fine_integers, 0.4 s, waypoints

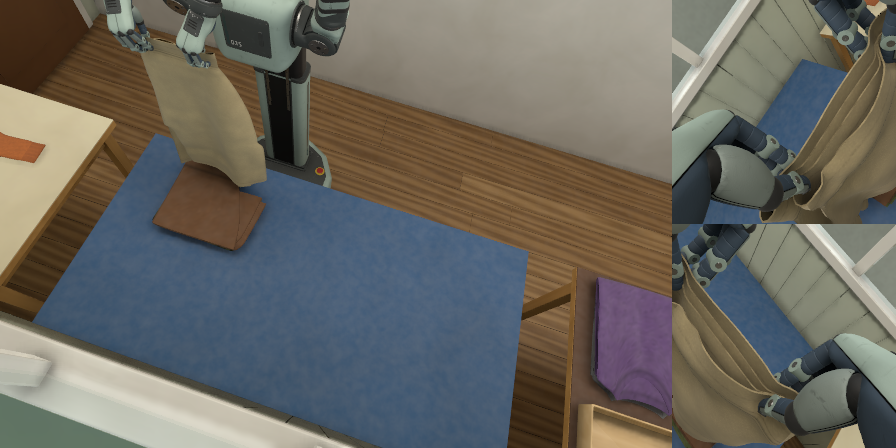R 399 -102 518, -20 18 -96, 96 24 -15, 0, tips 13 32 104, 18 43 106, 4 43 106, -11 39 102. L 399 22 523, -20 -7 -98, -95 24 18, 0, tips 13 -30 105, 18 -43 106, 4 -42 106, -11 -39 102. Base. Camera 984 474 1175, -42 -6 -91, -30 95 7
39885,-10233,51772,-17828,-22546,-215,0,1299,3155,10431,1847,4349,10593,445,4340,10619,-1076,3854,10187,39852,2245,52278,18231,-23068,-1057,0,1270,-3047,10473,1797,-4254,10563,406,-4211,10601,-1088,-3872,10240,0,0,0

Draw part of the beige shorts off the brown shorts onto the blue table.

38453,-10366,52143,-17815,-22527,-165,0,1849,7094,7959,1420,1647,8992,410,2929,9771,-1068,3822,10172,38344,2270,52671,18224,-23041,-1103,0,1933,-7062,7936,1493,-1798,9129,422,-2848,9791,-1084,-3855,10232,8,4,4
